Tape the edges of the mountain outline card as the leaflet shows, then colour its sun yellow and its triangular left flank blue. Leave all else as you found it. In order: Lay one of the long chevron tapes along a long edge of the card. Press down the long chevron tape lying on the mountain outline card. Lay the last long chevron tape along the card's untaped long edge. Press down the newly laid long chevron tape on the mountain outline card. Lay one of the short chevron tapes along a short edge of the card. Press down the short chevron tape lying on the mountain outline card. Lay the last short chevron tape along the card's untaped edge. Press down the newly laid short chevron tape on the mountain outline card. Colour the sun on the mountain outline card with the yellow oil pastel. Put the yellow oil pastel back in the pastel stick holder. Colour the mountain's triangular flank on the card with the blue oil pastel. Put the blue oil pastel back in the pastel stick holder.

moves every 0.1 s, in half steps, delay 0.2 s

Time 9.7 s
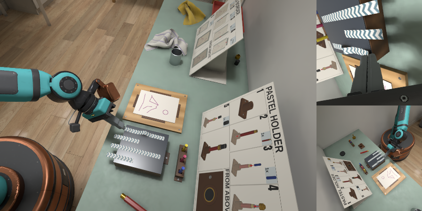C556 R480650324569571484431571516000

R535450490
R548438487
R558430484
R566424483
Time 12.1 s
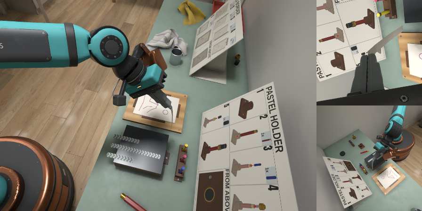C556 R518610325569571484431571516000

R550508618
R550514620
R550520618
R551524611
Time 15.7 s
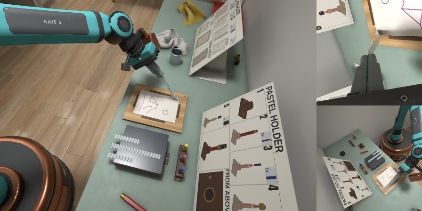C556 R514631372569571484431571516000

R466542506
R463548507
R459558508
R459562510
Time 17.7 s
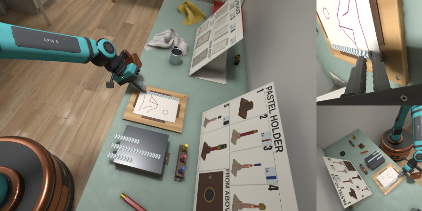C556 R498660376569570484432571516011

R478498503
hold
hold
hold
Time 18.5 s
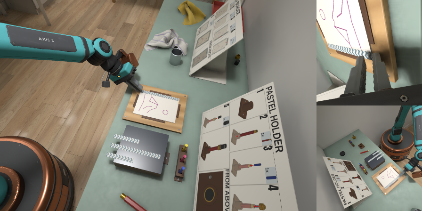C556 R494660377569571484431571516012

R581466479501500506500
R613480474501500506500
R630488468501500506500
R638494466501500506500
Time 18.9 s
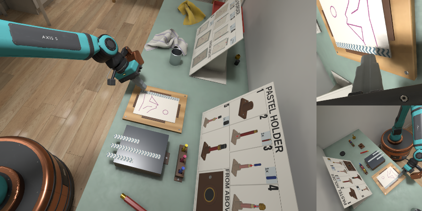C556 R502655375567572484430569516000

R640496466503500505500
R638498465501500506500
R628502467
R597516475501500504500
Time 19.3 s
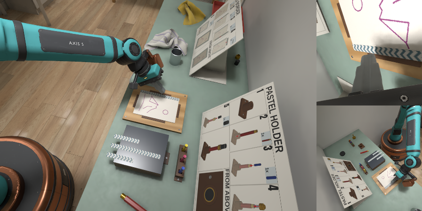C556 R523655370565575485427566517000

R564530483
R531534491
R511528495
R501518498
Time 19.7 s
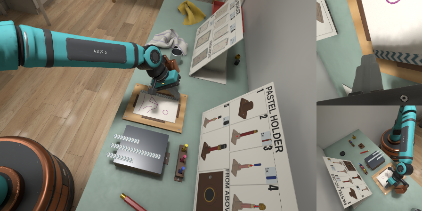C556 R538658367563577485425564517000

hold
R494500501
R490498502
R479498505
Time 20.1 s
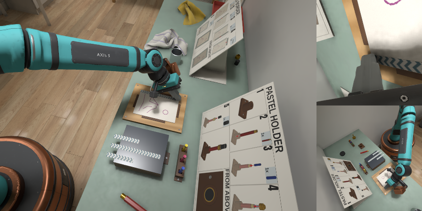C556 R539661366563576485426565517000

R466498506
R455498509
R445498511
R439498512
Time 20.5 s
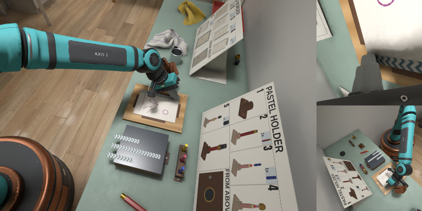C556 R536661367563576485426565517000

R437498513
R435500513
R437500513
R435498513
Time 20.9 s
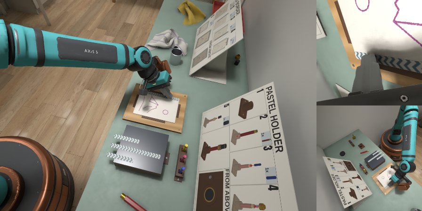C556 R527661369563576485426565517000

R435500513
R435500513
R436500515
R435500513
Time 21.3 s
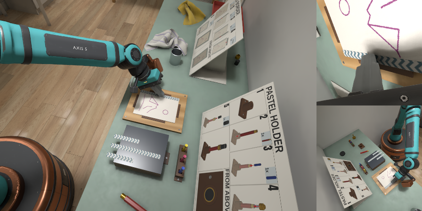C556 R518661371563576485426565517000

R435500513
R435500513
R434500515
R435500513
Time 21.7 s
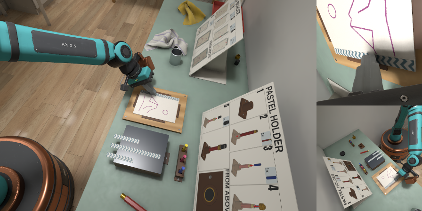C556 R509661373563576485426565517000

R435496513500500502532
R442474507
R446452498500500502500
R438440472500500502500
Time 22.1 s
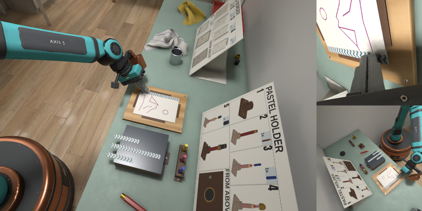C556 R501661375564575485427566517001

R434424439
R428426404500500498500
R426436384499500496500
R423448374
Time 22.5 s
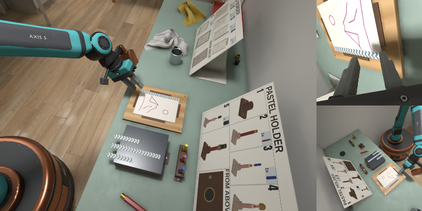C556 R491651371564575485427566517032

R423452370499500496500
R424460366499500496500
R425466363499500494500
R429476360
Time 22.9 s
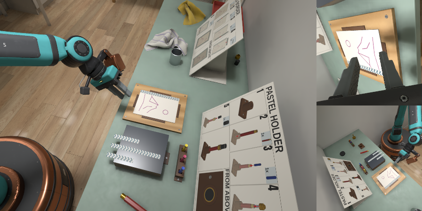C556 R480644352566574485428567517032

R432484358
R436490357499502496500
R439494362
R448496381497502495500
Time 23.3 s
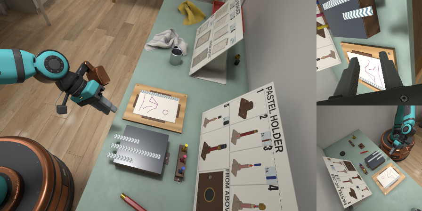C556 R470640331567572485429569516032

R457498403
R473498437
hold
R493498487500500500500
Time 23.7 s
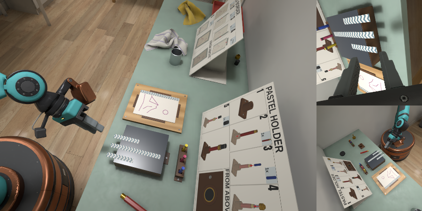C556 R462640313569571484431571516032

hold
hold
hold
R511510495
R525524492
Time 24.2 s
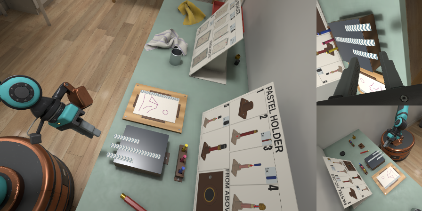C556 R461640311569571484431571516032

R543542490
R553554488
R556558487
R554556485
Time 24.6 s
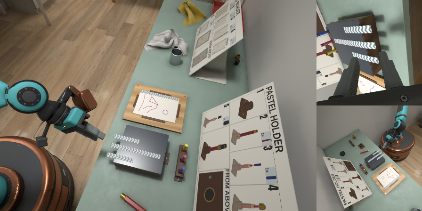C556 R465644310569571484431571516032

R547546489
R535536492
R523522495
R513510495
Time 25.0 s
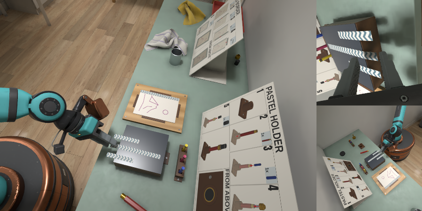C556 R474652308569571484431571516032

R505494497
R501480498
R500472500
R498470500
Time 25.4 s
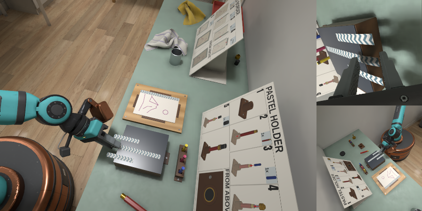C556 R476654307569571484431571516032

R498476500
R498482499
hold
R498494499
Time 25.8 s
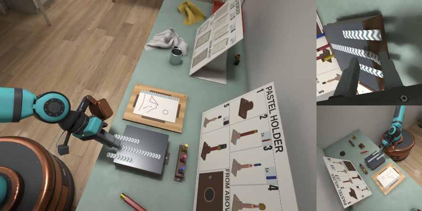C556 R476650307569571484431571516032

hold
R498498500500500500468
hold
hold
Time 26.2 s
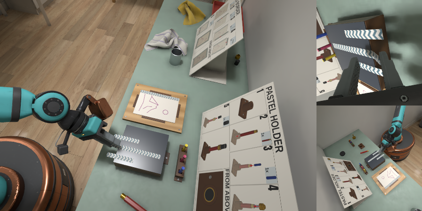C556 R476650307569571484431571516032

hold
hold
hold
R498496499
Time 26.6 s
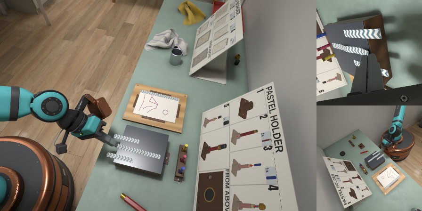C556 R476649307568571484431570516000

hold
hold
hold
R507484496
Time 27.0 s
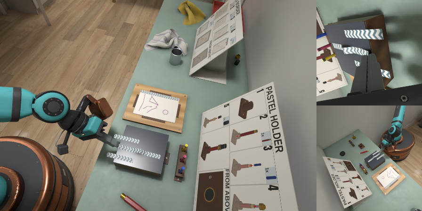C556 R476650307569571484431571516000

R519470494
R535452490
R548438487
R560430484
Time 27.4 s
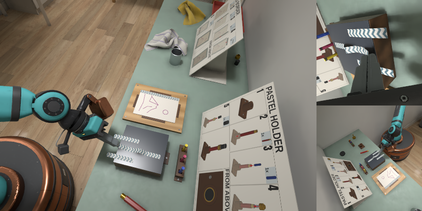C556 R478648307569571484431571516000

R566424483
R570424484
R572426483
R570428484
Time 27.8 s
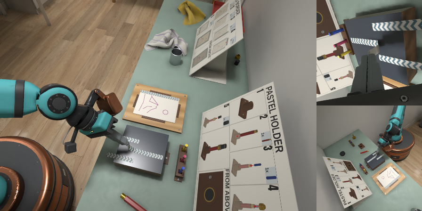C556 R487638305569571484431570516000

R568432482
R562438484
R556442485
R546448487
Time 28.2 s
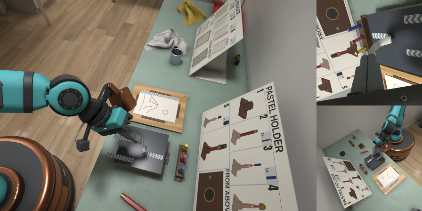C556 R498627302568571484431570516000

R537452490
R523452493
R513454495
R507454496
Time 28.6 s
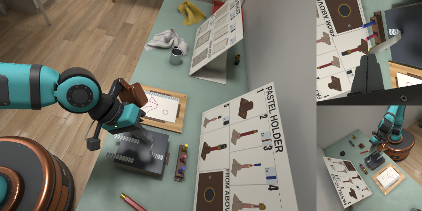C556 R505620301569571484431570516000

R506454499
R515460503
R527466508
R536476522
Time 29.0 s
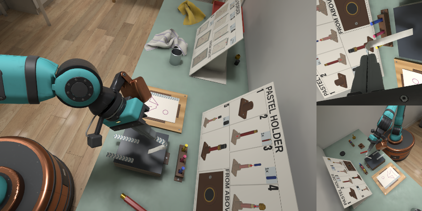C556 R507613300569571484431571516000

R540486538
R540492556
R539496571
R541498581
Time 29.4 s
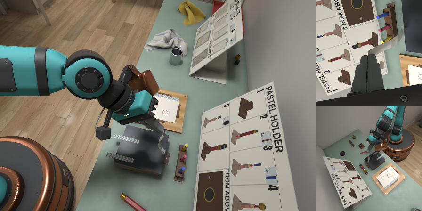C556 R512610304569571484431571516000

R543502589
R544508592
R544514594
R544520591
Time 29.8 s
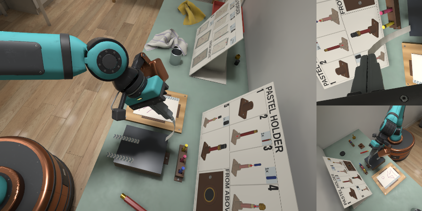C556 R519610316569571484431571516000

R543524587
R540526577
R538526567
R536524549
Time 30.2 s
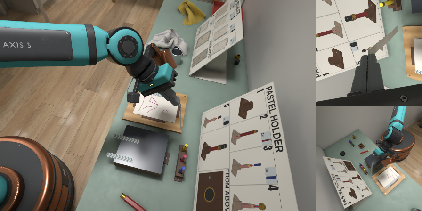C556 R526614330569571484431570516000

R532524534
R526520516
R520522506
R502522501
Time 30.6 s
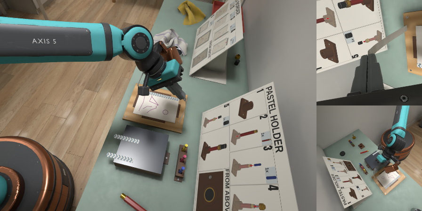C556 R532618338569571484431571516000

R481522505
R461522507
R447520510
R443518511
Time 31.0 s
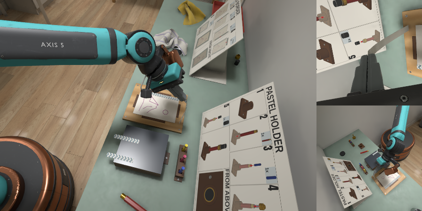C556 R532622339569571484431571516000

R443518511
R445518513
R449516510
R453514509
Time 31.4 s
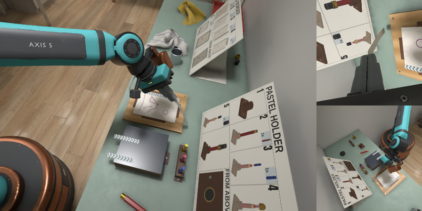C556 R524625340569571484431571516000

R459512507
R463512507
R468510505
R474508504
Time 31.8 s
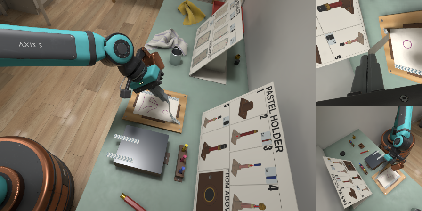C556 R517628342569571484431571516000

R480506503
R486502501
R490500500
hold
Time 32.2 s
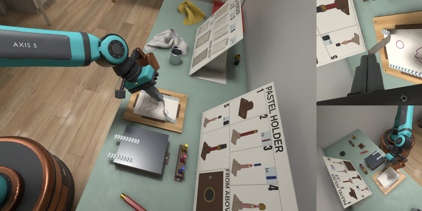C556 R514629343569571484431571516000

hold
hold
R477500505
R460504511
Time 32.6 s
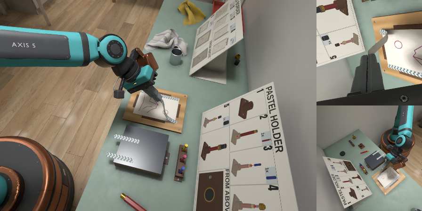C556 R513630343569571484431571516000

R450510514
R456514512
R465524508
R468532505
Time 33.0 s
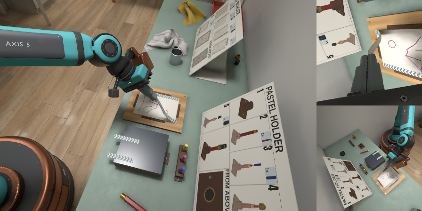C556 R508631345569571484431571516000

R466542506
R463550507
R459558508
R458564506
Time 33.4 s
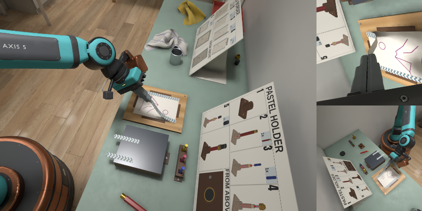C556 R503636346569571484431571516000

R460566505
R462566505500500500512
R470556505
R478546503
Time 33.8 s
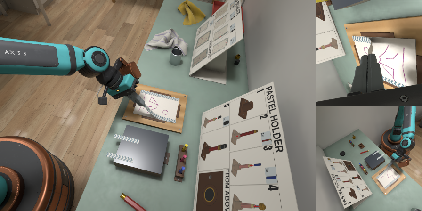C556 R497646347569571484431571516000

R484538502
R488534501
R488530501
R490528500
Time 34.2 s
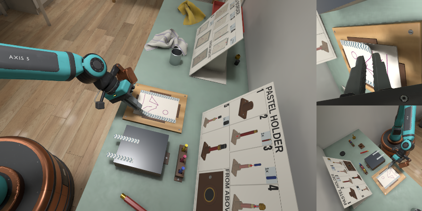C556 R494654347569571484431571516012

R490524500
R490522500
R488514501
R486508501
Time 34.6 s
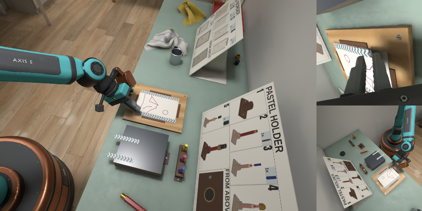C556 R493658348569571484431571516012

R482502502
R476502503
R472502504
R472502504
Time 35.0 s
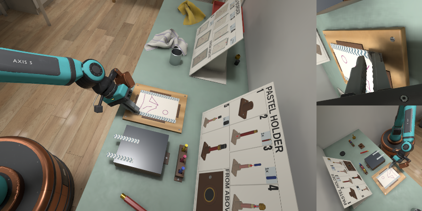C556 R492660348569570484432571516011

R480498503
R488496501
hold
hold
